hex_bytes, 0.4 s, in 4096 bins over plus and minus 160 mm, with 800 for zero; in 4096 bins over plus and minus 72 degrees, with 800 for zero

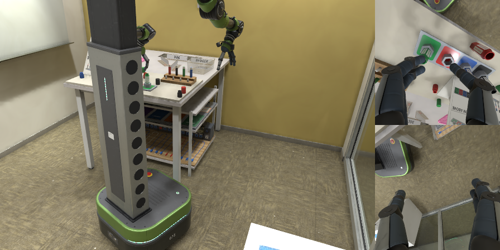R 242 483 1776, 0 100 0, 68 0 73, 126, tips 0 -75 146, 12 74 147, -12 74 147. L -294 529 1855, 4 100 7, -100 4 1, 48, tips 0 33 145, 12 -32 147, -12 -32 146. Base. Camera 1437, 1 45 89, 100 -2 0

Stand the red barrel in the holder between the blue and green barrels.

80080080080080080000080080080080080080080080080067693D83885F75946A9E0800800800800800800800800800800800800
